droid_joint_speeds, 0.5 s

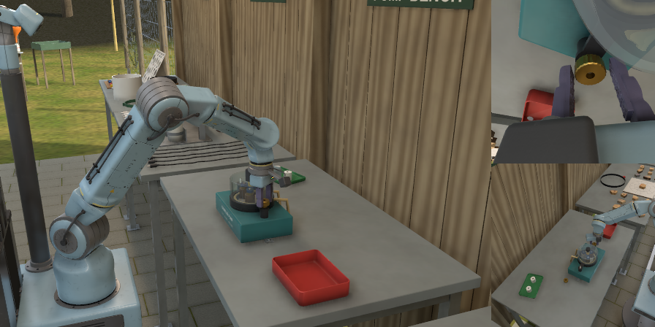R joints 36 33 51 101 -49 72 -120, 547 -3 112, 0 -1 -100, 81 59 -1, 35. Torso joints 394. Base. Camera 91 -1230 671, 30 90 -32, 95 -32 -1

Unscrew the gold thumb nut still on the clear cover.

[-0.30, -0.13, -0.39, 0.00, 0.29, -0.10, 1.84, 0.51, -0.002, 0.000, 0.000, 0.000]
